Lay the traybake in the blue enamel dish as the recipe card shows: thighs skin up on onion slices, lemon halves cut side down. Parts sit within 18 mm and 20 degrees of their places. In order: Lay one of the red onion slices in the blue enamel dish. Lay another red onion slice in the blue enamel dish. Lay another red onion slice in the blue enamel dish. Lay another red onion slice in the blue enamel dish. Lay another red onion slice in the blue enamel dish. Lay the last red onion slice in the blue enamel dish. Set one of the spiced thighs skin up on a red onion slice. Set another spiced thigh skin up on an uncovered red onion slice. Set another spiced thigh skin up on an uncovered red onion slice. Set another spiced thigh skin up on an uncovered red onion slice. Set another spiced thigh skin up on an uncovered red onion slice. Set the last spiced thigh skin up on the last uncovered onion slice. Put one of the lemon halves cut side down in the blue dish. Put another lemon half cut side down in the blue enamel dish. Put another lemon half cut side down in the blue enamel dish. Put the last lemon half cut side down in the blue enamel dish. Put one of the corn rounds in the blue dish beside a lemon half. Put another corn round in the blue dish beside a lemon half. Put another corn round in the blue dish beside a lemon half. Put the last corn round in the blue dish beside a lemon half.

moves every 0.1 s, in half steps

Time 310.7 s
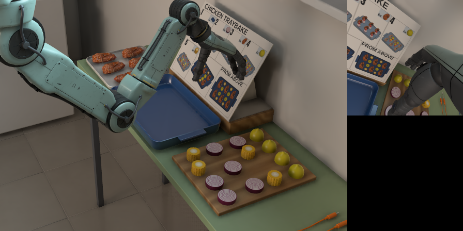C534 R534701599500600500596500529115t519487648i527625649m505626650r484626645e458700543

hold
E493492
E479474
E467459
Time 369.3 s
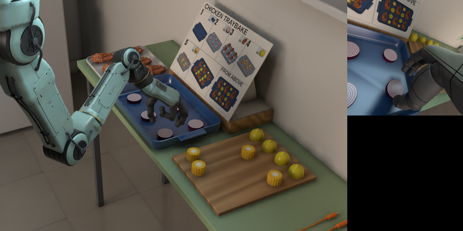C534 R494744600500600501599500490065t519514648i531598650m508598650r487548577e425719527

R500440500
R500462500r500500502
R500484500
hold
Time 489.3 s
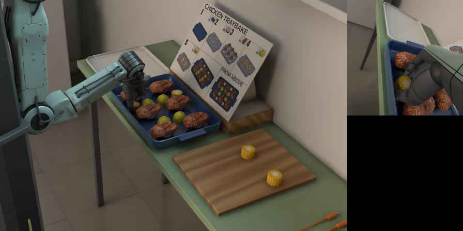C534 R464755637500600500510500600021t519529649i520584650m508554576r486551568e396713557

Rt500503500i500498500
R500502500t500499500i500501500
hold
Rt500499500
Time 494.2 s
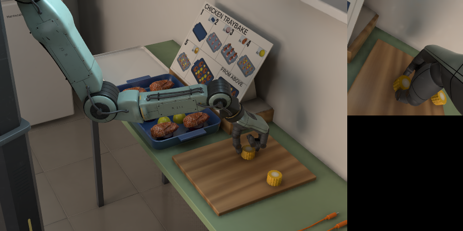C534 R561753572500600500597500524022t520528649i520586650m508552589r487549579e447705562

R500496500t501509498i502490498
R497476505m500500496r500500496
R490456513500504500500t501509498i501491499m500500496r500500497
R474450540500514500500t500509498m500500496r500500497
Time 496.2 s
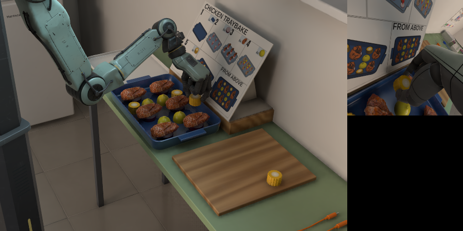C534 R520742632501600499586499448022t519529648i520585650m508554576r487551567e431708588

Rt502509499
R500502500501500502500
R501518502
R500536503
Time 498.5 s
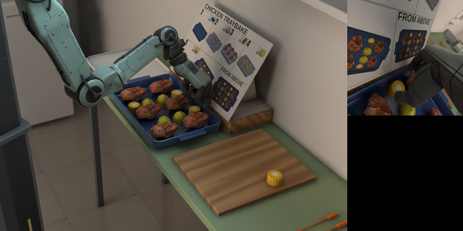C534 R522747630500600500587500451030t520523649i520591650m508554576r487551567e430708585

R550472417500480500500m500498509r500497508
R553486411500478500500m500499509r500498508
R555494410500478500500t499500500m500500507r500499506
R556498411499478498500r500500504
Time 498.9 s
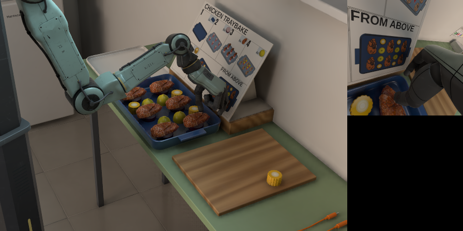C534 R534743611499600500594501466030t520522649i520590650m508552587r487548577e432710578

R556500411499478498500m500500502
R555500410499480498500
R555498410502480499500m500500501r500500501
R555500410502478499500
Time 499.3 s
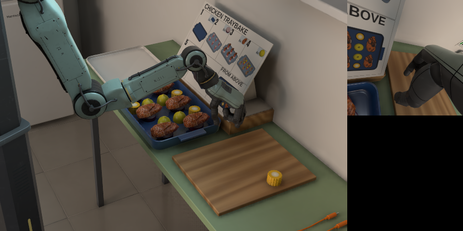C534 R547743591499600500598501483030t519522649i520590650m508552589r487548579e436709571

R555502410499478498500
R556500411499478498500
R554500411500478497500
R555498410500480497500
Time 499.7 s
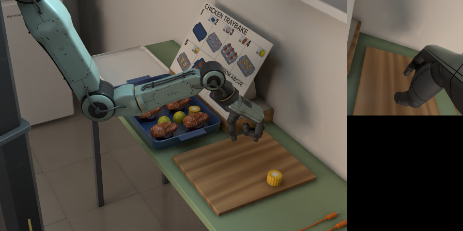C534 R559743571499600500600501500030t519522649i520590650m508552589r487548580e445706564

R555500410499480498500
R555500413500478500500
R553502417502480499500
R548502423500482497500
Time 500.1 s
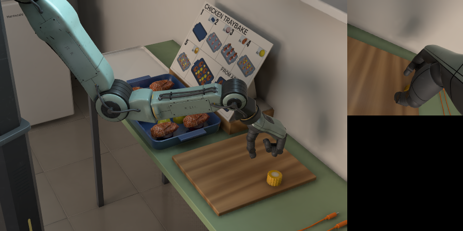C534 R571743551499600500599501516030t519522649i520590650m508552589r487548580e458699555

R535504439499486498500
R524506457499490498500
R512504480
hold
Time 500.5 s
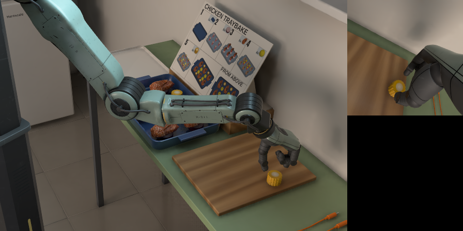C534 R577744541500600500597500525030t519522649i520590650m508552589r487548580e465693549

R498498501500500500500
R498500501
hold
R500504500t500498500i500502500
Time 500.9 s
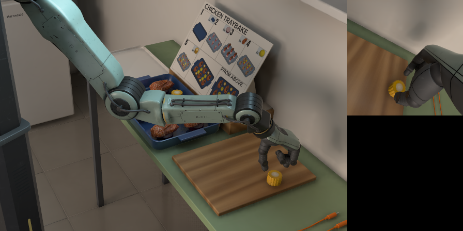C534 R577744541500600500597500525030t519522649i520590650m508552589r487548580e465693549

R499520498t500496500i500503500
R496536498
R496540498
R499532498
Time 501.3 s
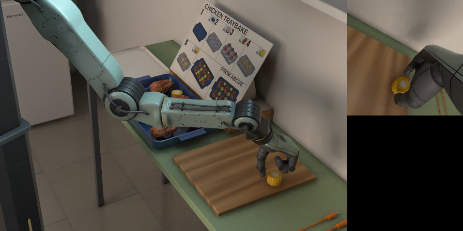C534 R576751541500600500597500525035t519518649i520593650m508552589r487548580e465694549

R500516500
R500504500
hold
hold
Rt501505500i500497500
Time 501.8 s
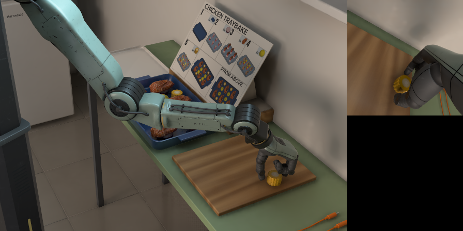C534 R577753541500600500597500525035t519518649i520593650m508552589r487548580e465694549

Rt501508500i500493500
Rt500511500i500490500
Rt500501500i500499500
Rt500504499i500496499m500500499r500500499
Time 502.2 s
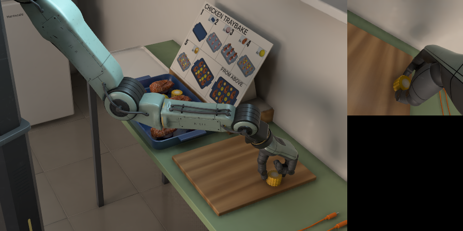C534 R577753541500600500597500525025t520526649i520587650m508552589r487548580e465694549

Rt500507498i501492498m500499496r500500496
Rt500511498i501489498
Rm500500496r500500496
R497486503500498500500m500500496r500500497
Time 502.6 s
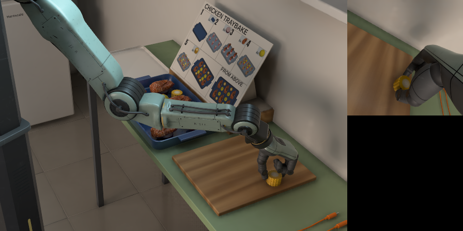C534 R576753541500600500597500525021t519528648i520584649m508552585r487548575e465694549

R494462508t501509499m500500496r500500497
R478450524500492500500m500500496r500501497
R453452547500480500500m500500496r500501497
R436462564500472500500
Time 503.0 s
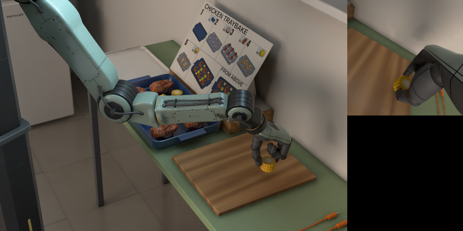C534 R569742548501600500594499535021t519528649i520584649m508552579r487549571e460697551

R430476572501470502500m500500497r500501497
R427488574500470503500
R424496574500470503500m500501498r500501498
R421500571503468503500r500501498
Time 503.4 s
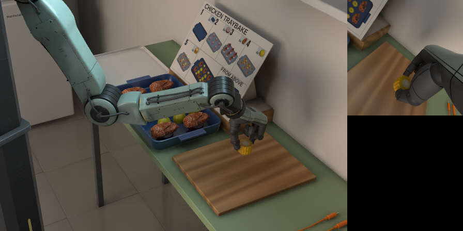C534 R553740564501600499584500555021t519528649i520584649m508553577r487550569e449704556

R418502571503468503500
R417502566501470502500m500501499r500501499
R416502565501470502500
R415502563501470502500
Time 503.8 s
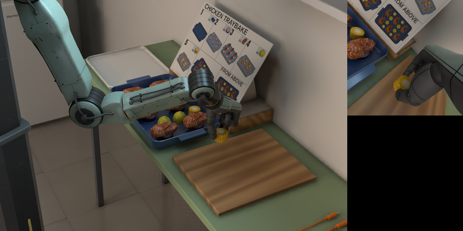C534 R535740578501600499569499572021t519528649i520584649m508554576r487552567e437709560

R413502562501470504500
R411502559501470504500
R408500556501472502500
R407500554501472502500
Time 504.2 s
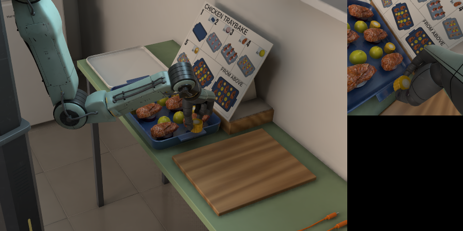C534 R515740591501600499552500585021t519528649i520584649m508554576r487552567e424712563

R407500551501472502500
R407502551501472502500
R406504550503472503500
R409504547501474504500
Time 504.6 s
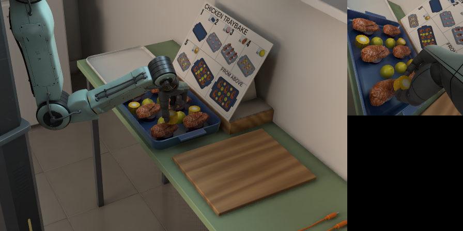C534 R495740602501600500533500594021t519528649i520584649m508554576r487552567e411714564

R414504543500476503500
R426506536501478502500
R442506527501484502500
R464506517501490502500
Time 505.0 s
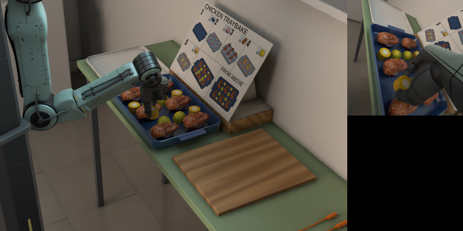C534 R480741609501600499520501598021t520528649i520584649m508554576r487552567e401714562

R485504507
hold
hold
R500500500501500502500
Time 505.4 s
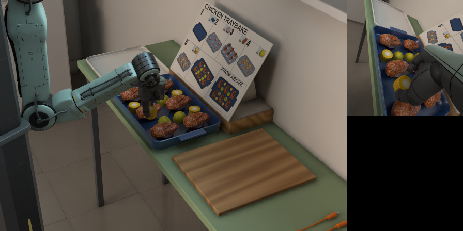C534 R479742609500600500519500598021t520528649i520584649m508554576r487552567e400714562

hold
hold
R501518502
R501538502
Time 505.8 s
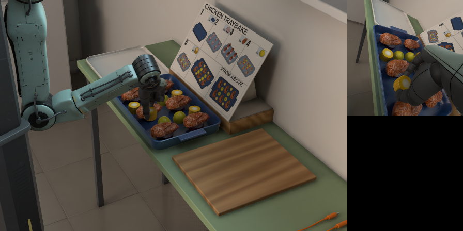C534 R480744610500600500519500598021t520528649i520584649m508554576r487552567e399714562

R501546502
R500546500
R500538500
R500528500
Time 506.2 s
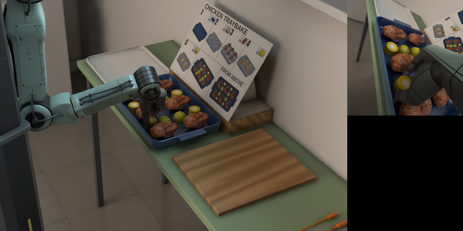C534 R480754610499600500519500598021t520528649i520584649m508554576r487552567e397714562

R500514500
hold
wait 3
R500502500t501504499i501496499
R500504500t499500500i500499500
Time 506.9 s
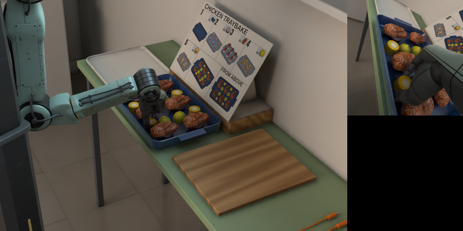C534 R480755610500600500519500598022t520528649i520584649m508554576r487552567e396714562

Rt500499500i500501500
hold
Rt500499500i500501500
R500496500t500499500i500501500
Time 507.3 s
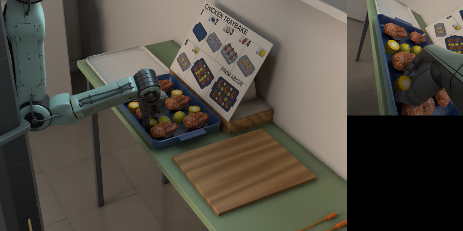C534 R480755610500600500519500598024t519527649i520586650m508554576r487552567e396714562

R500476500t500496500i500504500
R503452497500502500500t500497500i500503500
R508428491500506500500t500497500m500499505r500498504
R516412482500512500500t500498500m500499507r500499506
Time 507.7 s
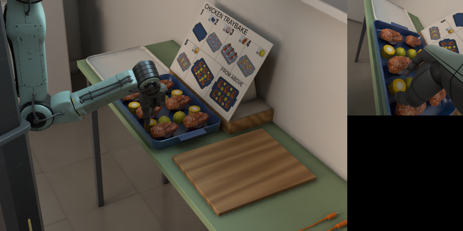C534 R480745609500600500521500598029t519523649i520589650m508553577r487551568e398714562

R529410466498524501500i500501500m500501508r500499508
R538418452498534501500m500500507r500499507
R551434439500542500500m500500506r500499506
R559454427498550501500m500499505r500499504
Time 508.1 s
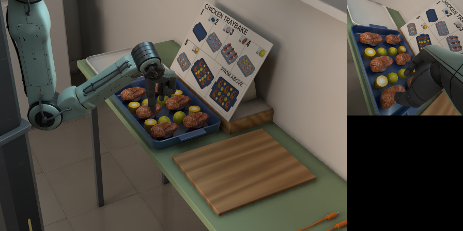C534 R489728599501600501544499590030t519522649i520590650m508553587r487549578e406714563

R564476421498556501500
R567494418498556501500
R561502423497552500500
R554504434499546498500
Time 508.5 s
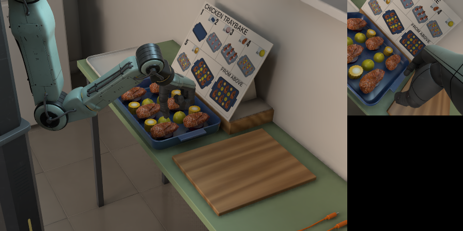C534 R502725582499600501576500565030t519522649i520590650m508552589r487549580e411714563

R541506450499536498500
R527508464497526500500
R516506482
R506502495499504498500
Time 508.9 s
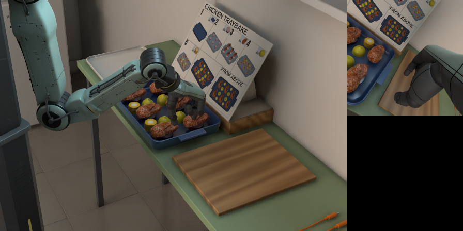C534 R509726574499600501587500549030t519522649i520590650m508552590r487549580e413714562

hold
hold
hold
hold
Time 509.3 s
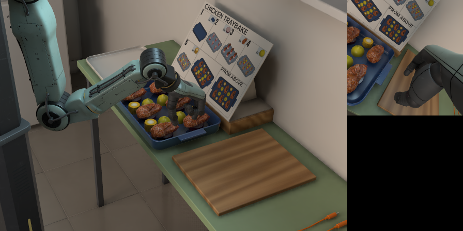C534 R509726574500600500587500549030t519522649i520590650m508552590r487549580e412714563

hold
hold
hold
hold
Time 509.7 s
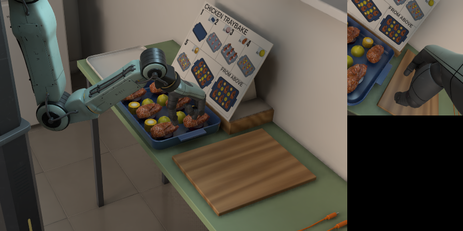C534 R509726574500600500587500549030t519522649i520590650m508552590r487549580e412714563

hold
hold
hold
hold
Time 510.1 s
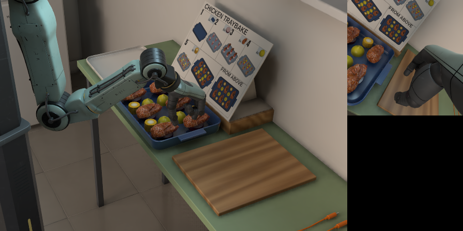C534 R509726574500600500587500549030t519522649i520590650m508552590r487549580e412714563

done
